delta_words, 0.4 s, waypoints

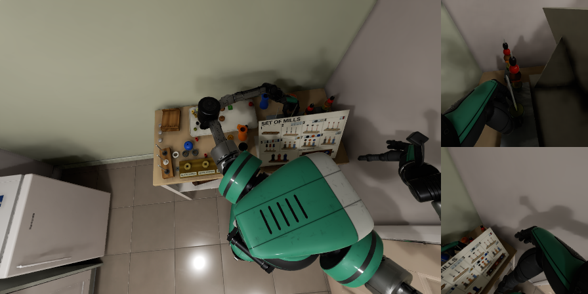R 433 632 216, -32 84 44, 90 13 42, 96, tips 15 -12 123, 21 106 124, 4 106 125, -13 107 122, -28 104 102. L 294 982 555, 17 89 -42, -92 0 -39, 19, tips 13 -23 124, 15 -71 125, 6 -43 75, -10 -40 66, -21 -39 60. Base. Camera 1070, -9 93 36, 100 9 0

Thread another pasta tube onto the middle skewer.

R right 0t500500500 L left 7 up 7 away 13 tipaway 0 open 10t501506500i501494500m500500500r500500500l500500500 B500500500
